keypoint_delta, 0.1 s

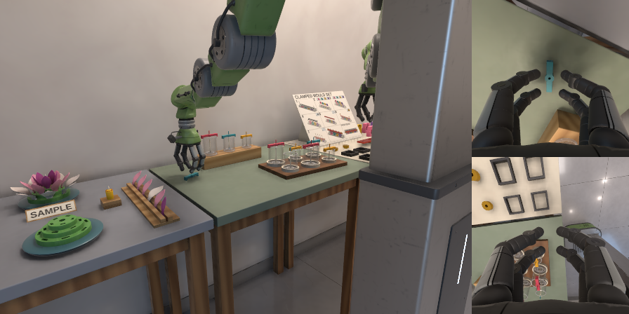R 527 164 1147, 0 100 0, 47 0 -88, 19, tips 18 -18 146, 18 18 146, -18 18 146, -18 -17 146. L -181 307 1026, 0 100 0, -81 0 59, 31, tips 18 23 146, 18 -24 147, -18 -24 147, -18 23 146. Base. Camera 1149, -1 26 97, 100 4 0

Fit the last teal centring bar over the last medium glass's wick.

R500500500499500504503500496t500501500i500499500m500499500r500500500 L501510500505501496495501503t500497500i500504500m500504500r500497500 B500500500
